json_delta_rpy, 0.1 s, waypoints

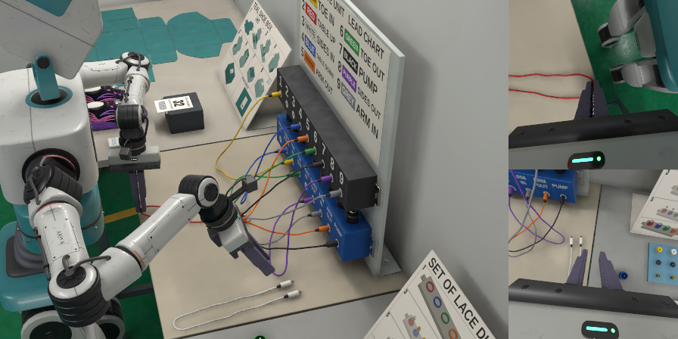R 450 -378 1022, 50 0 -87, -2 -100 0, 26. L 238 72 884, -3 -17 -98, -98 19 0, 3. Base. Camera 144 -1413 2047, 22 78 -58, 96 -28 -2

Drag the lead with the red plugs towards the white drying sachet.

{"right": {"position": {"x": -0.3, "y": 0.2, "z": 0.0}, "rotation": {"roll": -0.1, "pitch": -0.1, "yaw": -0.1}}, "left": {"position": {"x": 2.5, "y": 49.6, "z": 0.4}, "rotation": {"roll": -4.2, "pitch": 1.2, "yaw": -5.8}, "grip": 0.00}}
